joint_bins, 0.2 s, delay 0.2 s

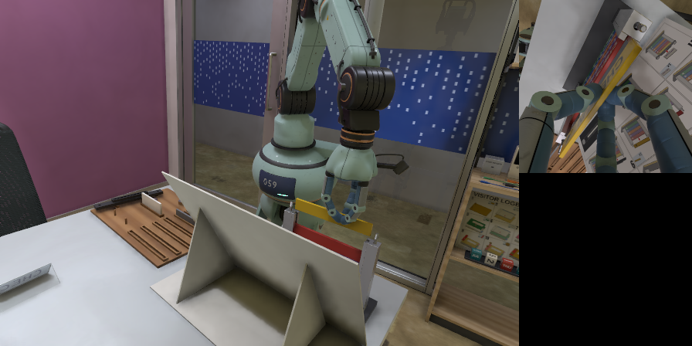R joints -38 32 91 -5 51 47, 415 332 206, -2 0 -100, 99 -12 -2, 1, tips 0 -12 147, 5 4 146, -5 4 146. Torso joints 282. Base. Camera 994 461 491, -82 -47 -34, -52 85 7

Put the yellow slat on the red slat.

128 128 128 128 128 128 27 128 128 128 128 128 128 128 128 128 128 128 128 128
